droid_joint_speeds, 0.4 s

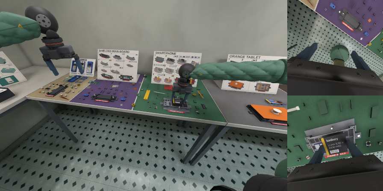R joints 116 68 -119 126 -86 80 -104, 605 -343 55, 0 0 -100, -35 -94 0, 71. L joints 111 57 -89 113 -73 102 -122, 670 284 278, 0 0 -100, 0 -100 0, 110. Torso joints 537. Base. Camera 146 -15 487, 78 -14 -61, -17 -98 0

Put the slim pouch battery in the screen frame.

[-0.05, -0.01, -0.01, 0.01, -0.05, -0.04, 0.03, 0.39, 0.00, 0.00, 0.00, 0.00, 0.00, 0.00, 0.00, 0.00, 0.000, 0.000, 0.000, 0.000]
